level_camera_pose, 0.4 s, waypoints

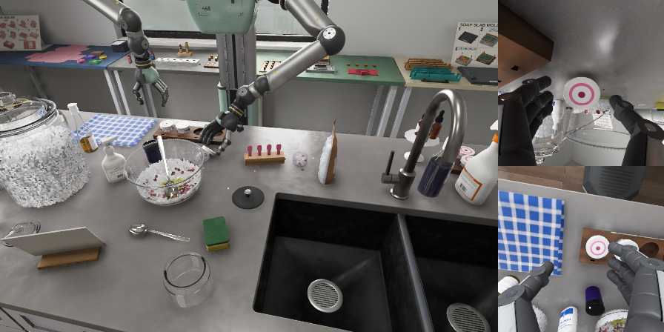R -422 541 1154, 0 100 0, 100 0 1, 78, tips 0 -50 145, 23 46 147, 0 46 147, -23 47 147. L -162 644 961, -59 67 -45, 60 0 -80, 83, tips 0 52 145, 23 -50 147, 0 -50 147, -23 -50 146. Base. Camera 1597, -2 62 79, 100 3 0
R394635538500600500600500501078t500500500i500500500m500500500r500500500 L460661490441567455560500420083t500500500i500500500m500500500r500500500 B500500500

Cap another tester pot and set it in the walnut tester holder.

R394635539500600500600500501078 L457664488441567455560500420084r500499501
